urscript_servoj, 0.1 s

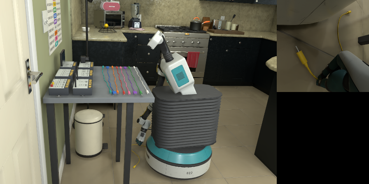R joints 29 14 26 86 -29 -149, 274 -301 17, 15 -32 -94, 40 89 -24, 0, tips 15 41 126, 16 53 126, 6 44 75, -10 40 66, -21 39 60. Torso joints 16. Base. Camera 751 1773 1338, -19 -92 -34, -98 18 6
servoj([0.5131, 0.2358, 0.4577, 1.5015, -0.4991, -2.6077])
rq_move(255)
set_thumb([0.015, 0.041, 0.126])
set_index([0.016, 0.053, 0.126])
set_middle([0.006, 0.044, 0.075])
set_ring([-0.010, 0.040, 0.066])
set_little([-0.021, 0.039, 0.060])
set_torso([0.016])
set_base([0.000, 0.000, 0.0000])

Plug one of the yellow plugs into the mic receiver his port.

servoj([0.4977, 0.2372, 0.4838, 1.4634, -0.4813, -2.5726])
set_thumb([0.017, 0.056, 0.120])
set_index([0.019, 0.037, 0.120])
set_middle([0.006, 0.044, 0.072])
set_ring([-0.010, 0.040, 0.064])
set_little([-0.021, 0.039, 0.058])
set_base([0.000, 0.000, 0.0001])
